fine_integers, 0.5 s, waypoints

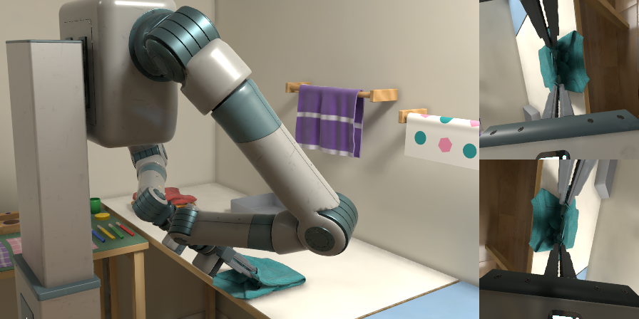R 350 -52 75, 76 14 -64, 64 0 77, 5. L 345 70 77, 75 -13 -64, -65 0 -76, 5. Base. Camera -386 -1113 631, 54 82 -20, 83 -55 1
34996,-5177,7544,16788,17938,9323,463,34518,6963,7696,-16917,17937,-9238,477,0,0,0

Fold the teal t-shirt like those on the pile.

33314,-5216,5392,16430,17721,9650,138,32895,6960,5554,-16661,17681,-9547,259,2,-12,6
